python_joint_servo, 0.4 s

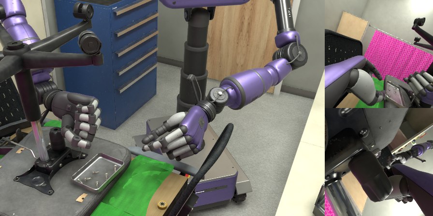R joints 2 87 -53 102 -118 -49 75, 663 -669 909, 98 -11 18, 16 95 -28, 0, tips 61 113 179, 36 74 111, 10 70 112, -17 66 102, -39 65 96. L joints 44 -2 -81 73 -23 -16 133, 657 -432 831, -8 -91 -41, -97 17 -19, 25, tips 26 -46 217, 36 -118 220, 3 -76 130, -18 -71 115, -37 -69 104. Torso joints 507. Camera 1647 -705 1605, -81 26 -52, 29 96 2
right.servo_j([0.037, 1.513, -0.919, 1.778, -2.057, -0.857, 1.318])
right.gripper.move(0.000)
right.move_thumb(0.061, 0.113, 0.179)
right.move_index(0.036, 0.074, 0.111)
right.move_middle(0.010, 0.070, 0.112)
right.move_ring(-0.017, 0.066, 0.102)
right.move_little(-0.039, 0.065, 0.096)
left.servo_j([0.776, -0.029, -1.413, 1.266, -0.405, -0.279, 2.320])
left.gripper.move(0.025)
left.move_thumb(0.026, -0.046, 0.217)
left.move_index(0.036, -0.118, 0.220)
left.move_middle(0.003, -0.076, 0.130)
left.move_ring(-0.018, -0.071, 0.115)
left.move_little(-0.037, -0.069, 0.104)
torso.move(0.507)

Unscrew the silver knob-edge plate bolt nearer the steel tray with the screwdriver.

right.servo_j([0.001, 1.517, -0.909, 1.842, -1.757, -0.898, 1.195])
right.move_thumb(0.061, 0.115, 0.178)
right.move_index(0.037, 0.074, 0.112)
right.move_little(-0.038, 0.066, 0.095)
left.move_index(0.034, -0.118, 0.220)
left.move_middle(0.003, -0.076, 0.131)
